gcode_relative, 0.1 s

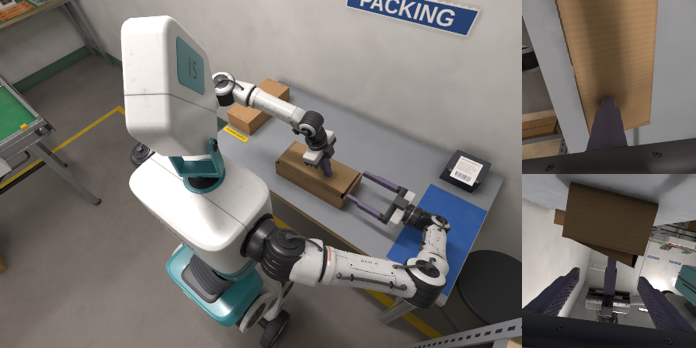R 458 -256 133, 3 100 0, -100 3 -9, 100. L 457 -138 120, 14 -24 -96, 99 4 13, 0. Base. Camera -110 -385 976, 40 43 -81, 62 -78 -10

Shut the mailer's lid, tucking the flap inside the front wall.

T1 G91 G1 X7.4 Y-5.4 Z3.5 A1.0 B2.3 C-2.6 S81.8
T2 G91 G1 X-0.7 Y0.6 Z-7.0
